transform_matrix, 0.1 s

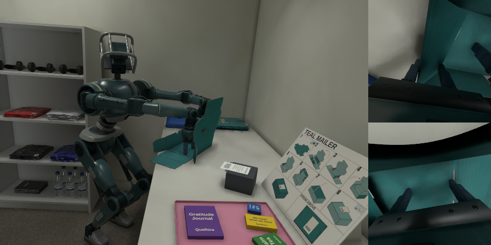R 546 12 15, 2 0 -100, 7 -100 0, 94. L 493 173 59, -28 -1 -96, -2 -100 2, 45. Base. Camera 1108 -1131 502, -45 85 -25, 87 48 7
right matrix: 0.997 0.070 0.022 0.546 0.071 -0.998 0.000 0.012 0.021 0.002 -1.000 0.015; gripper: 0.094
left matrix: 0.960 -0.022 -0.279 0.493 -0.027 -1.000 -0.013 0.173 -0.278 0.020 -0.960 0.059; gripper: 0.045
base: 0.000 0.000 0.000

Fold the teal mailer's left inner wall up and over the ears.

right matrix: 0.996 0.083 0.013 0.543 0.083 -0.996 -0.020 0.012 0.012 0.021 -1.000 -0.003; gripper: 0.096
left matrix: 0.941 -0.022 -0.339 0.490 -0.023 -1.000 -0.001 0.183 -0.339 0.009 -0.941 0.042; gripper: 0.036
